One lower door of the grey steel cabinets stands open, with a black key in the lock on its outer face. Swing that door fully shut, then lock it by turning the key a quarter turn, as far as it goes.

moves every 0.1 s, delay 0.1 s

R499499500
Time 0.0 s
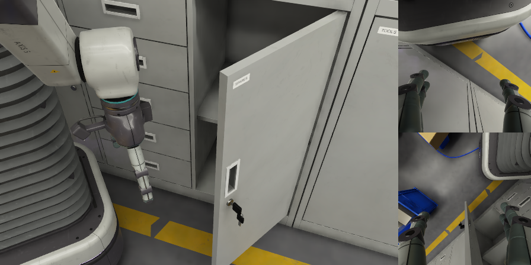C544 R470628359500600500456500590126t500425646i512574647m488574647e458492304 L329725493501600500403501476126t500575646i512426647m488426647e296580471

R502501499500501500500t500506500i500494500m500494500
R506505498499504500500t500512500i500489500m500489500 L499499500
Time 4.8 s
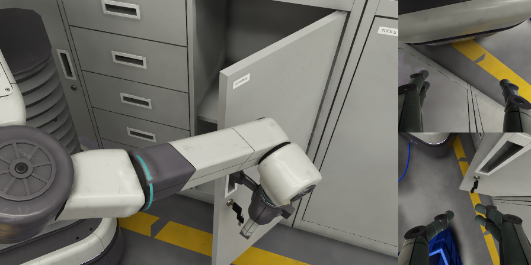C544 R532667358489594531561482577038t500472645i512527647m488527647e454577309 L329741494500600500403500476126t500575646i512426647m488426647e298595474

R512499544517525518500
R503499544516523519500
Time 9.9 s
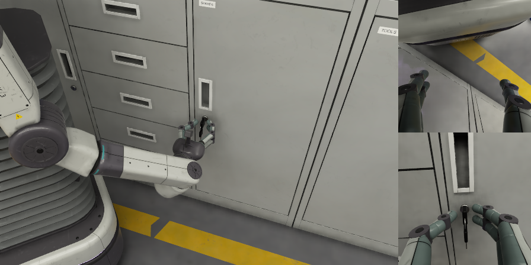C544 R502692454534500594594500466026t500478646i512521647m488521647e424619371 L329741494501600500403501476126t500575646i512426647m488426647e298595474

Rt500505500i500494500m500494500
Rt500505500i500494500m500494500
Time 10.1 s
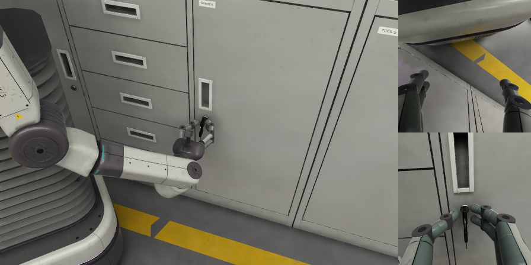C544 R502692454534500594594500466018t500482645i512517647m488517647e424619371 L329741494501600500403501476126t500575646i512426647m488426647e298595473

Rt500505500i500494500m500494500
Rt500505500i500494500m500494500
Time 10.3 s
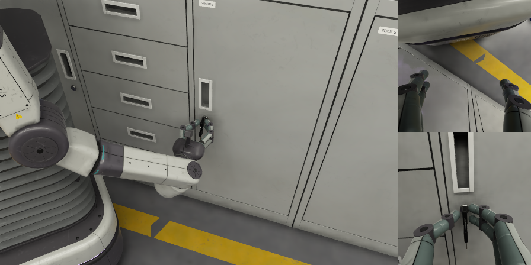C544 R502692454534500594594500466012t500485646i512514647m488514647e424619371 L329741494501600500403501476126t500575646i512426647m488426647e298595473

Rt500505500i500494500m500494500
Rt500505500i500499499m500499499
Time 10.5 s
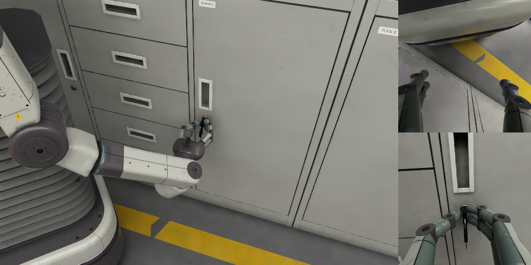C544 R502692454534500594594500466007t500487646i512511647m488511647e424619371 L329741494501600500403501476126t500575646i512426647m488426647e298595473

Rt500506497i500494497m500494497
Rt500517491i500485493m500485493
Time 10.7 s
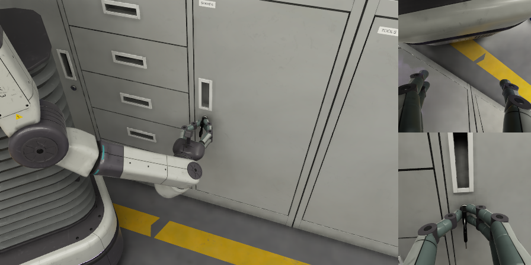C544 R502692454534500594594500466005t500489646i512511647m488511647e424619371 L329741494501600500403501476126t500575646i512426647m488426647e298595474

Rt500526483i500477488m500477488
R499498500502500504500t500528482i500475487m500475487
R499498501504500511500t500528482
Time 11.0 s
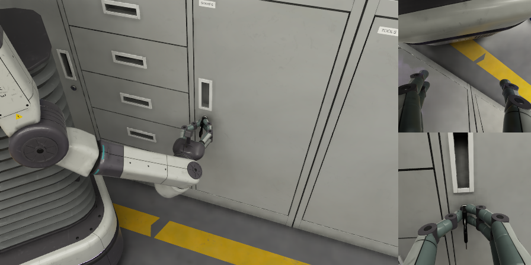C544 R502692454534500594594500466002t500490645i512510647m488509647e424619371 L329741494501600500403501476126t500575646i512426647m488426647e298595474

R500499501509500522500
R500499500513500535500t500527483e508498494
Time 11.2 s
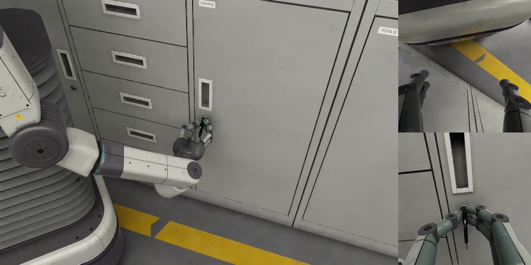C544 R502692454534500594594508466002t500491645i512509646m488509646e424619371 L329741494501600500403501476126t500575646i512426647m488426647e298595474

R499498500517500546500
R499498500519500551500
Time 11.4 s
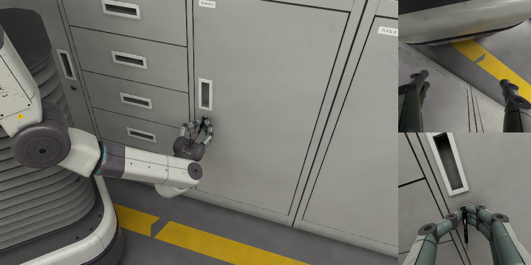C544 R502692454534500594589533468001t500491645i512509646m488509646e426619370 L329741494501600500403501476126t500575646i512426647m488426647e298595473

R499499500520500553500
R499498500520499553500
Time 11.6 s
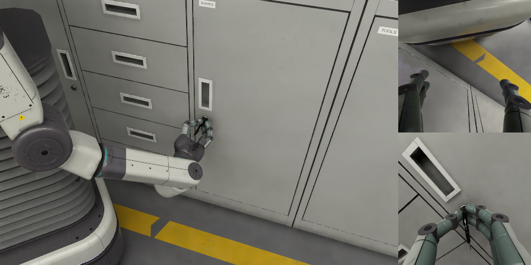C544 R502692454534500594570567474001t500491645i512509646m488509646e427619369 L329741494501600500403501476126t500575646i512426647m488426647e298595474

R499498500519499550500
R499498501515500540500
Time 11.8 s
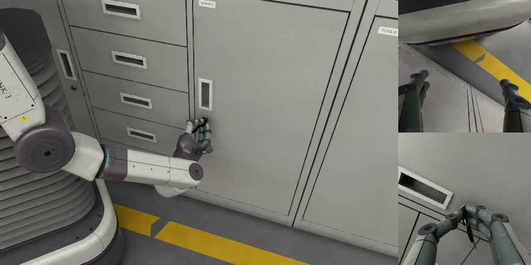C544 R502692454534500594539591486001t500491645i512509646m488510646e428618367 L329741494501600500403501476126t500575646i512426647m488426647e299595473

R499498500511500529500e506499494
R499498500508500520500
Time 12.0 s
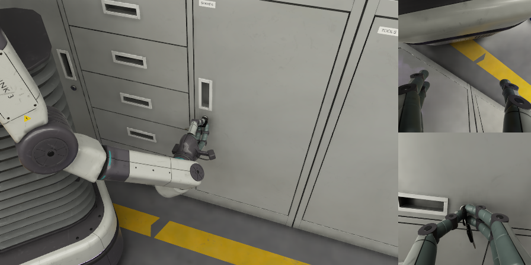C544 R502692454534500594510599496001t500491645i512509646m488509646e429618367 L329741494501600500403501476126t500575646i512426647m488426647e299595473

R499498501504500511500
R499498501502500505500
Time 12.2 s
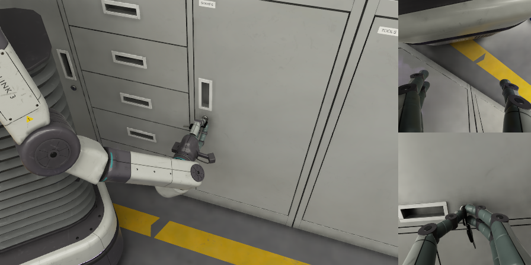C544 R502692454534500594494600502001t500491645i512509646m488510646e430618365 L329741494501600500403501476126t500575646i512426647m488426647e298595473

hold
hold
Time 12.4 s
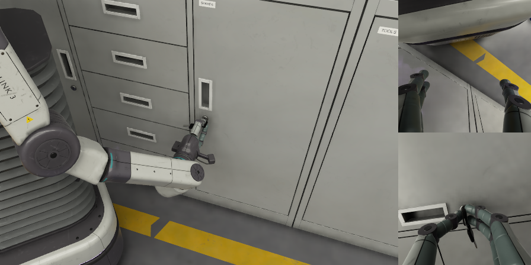C544 R502692454534500594490599503001t500491645i512508646m488510647e430618365 L329741494501600500403501476126t500575646i512426647m488426647e298595473

R498498500t500521488i500483492m500480491
R498498499t500508497i500494498m500493498
R498498498t500499500i500501500m500501500
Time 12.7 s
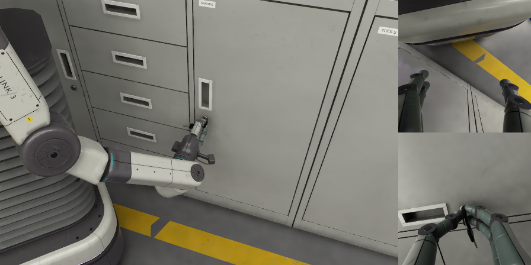C544 R502692454534500594490599503002t500490645i512508646m488510647e430618365 L329741494501600500403501476126t500575646i512426647m488426647e298595473

R498498498t500499500i500501500
R497498497t500498499i500502499m500501499
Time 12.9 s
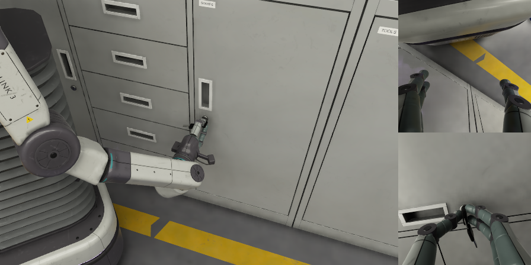C544 R502692454534500594490599504005t500489645i512510647m488512647e430618365 L329741494501600500403501476126t500575646i512426647m488426647e298595474

R497498494t500498499i500502499m500501499
R495498487t500494499i500506499m500504499
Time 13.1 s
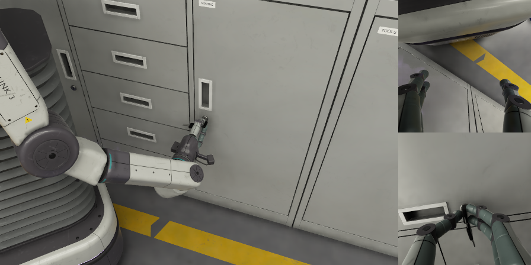C544 R501691454534500594490599504007t500488645i512511647m488513647e430618364 L329741494501600500403501476126t500575646i512426647m488426647e298595473

R493499481t500489501i500512500m500511500
R490499473t500484501i500516501m500517500
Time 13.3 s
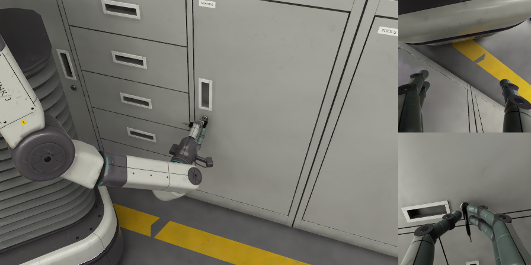C544 R500691450534500594490599504012t500485644i512513646m488515646e428618362 L329741494501600500403501476126t500575646i512426647m488426647e298595473

R487499465t500481501i500519501m500518500
R486498459t500480500i500519500m500518500
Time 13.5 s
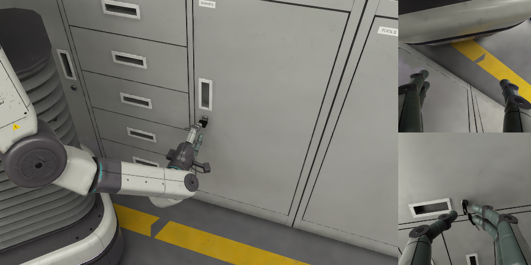C544 R498692444534500594490599503031t500476645i512523647m488525647e426618359 L329741494501600500403501476126t500575646i512426647m488426647e298595474

R485498459t500486500i500514500
R487499465
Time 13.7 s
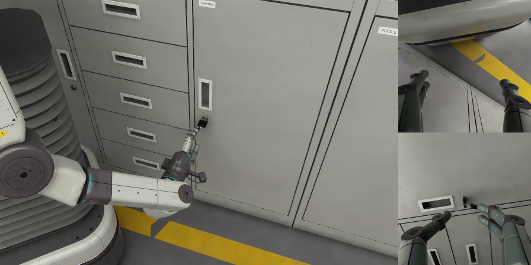C544 R495691436534500594490599503053t500464645i512534647m488535647e422617353 L329741494501600500403501476126t500575646i512426647m488426647e298595474

R490499473i500504500
R494498486
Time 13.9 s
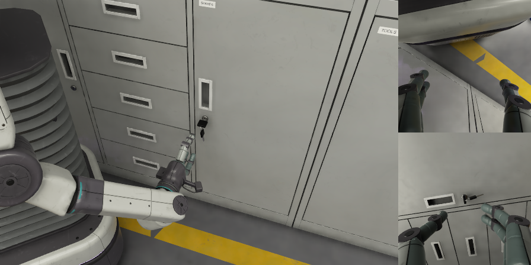C544 R493692429534500594490599503062t500459645i512539647m488539647e419616348 L329741494501600500403501476126t500575646i512426647m488426647e298595473

hold
hold
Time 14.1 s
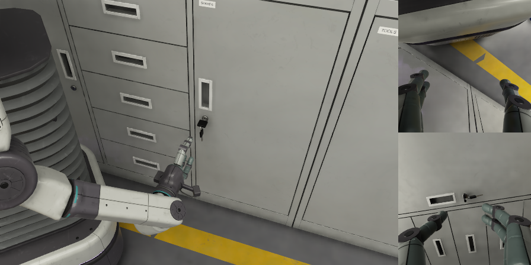C544 R492691426534500594490599504063t500459645i512539647m488539647e418616346 L329741494501600500403501476126t500575646i512426647m488426647e298595474

hold
hold
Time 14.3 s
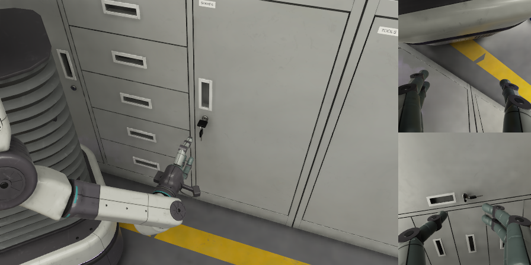C544 R492691426534500594490599504063t500459645i512540647m488539647e418616346 L329741494501600500403501476126t500575646i512426647m488426647e298595474

hold
hold
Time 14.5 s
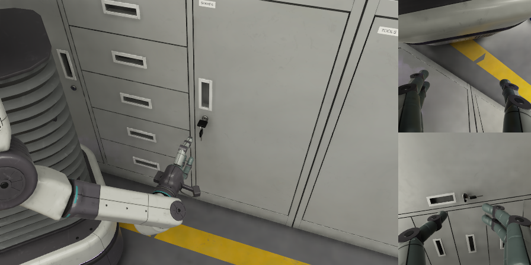C544 R492691426534500594490599504063t500459645i512540647m488539647e418616346 L329741494501600500403501476126t500575646i512426647m488426647e298595474

hold
hold
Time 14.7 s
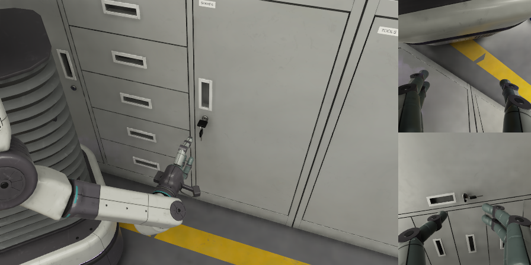C544 R492691426534500594490599504063t500459645i512540647m488539647e418616346 L329741494501600500403501476126t500575646i512426647m488426647e298595474

hold
hold
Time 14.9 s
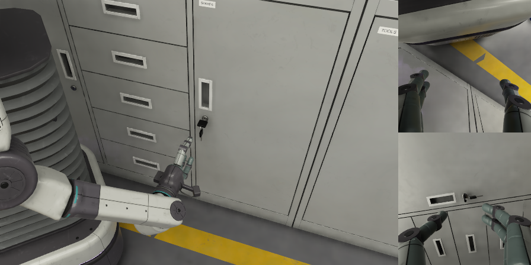C544 R492691426534500594490599504063t500459645i512540647m488539647e418616346 L329741494501600500403501476126t500575646i512426647m488426647e298595474

hold
hold
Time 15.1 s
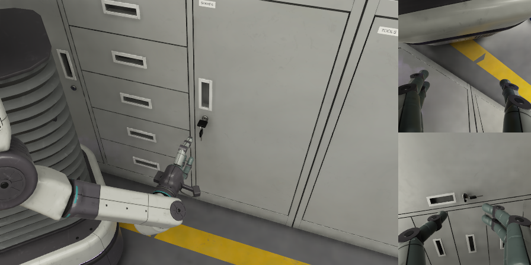C544 R492691426534500594490599504063t500459645i512540647m488539647e418616346 L329741494501600500403501476126t500575646i512426647m488426647e298595474

done
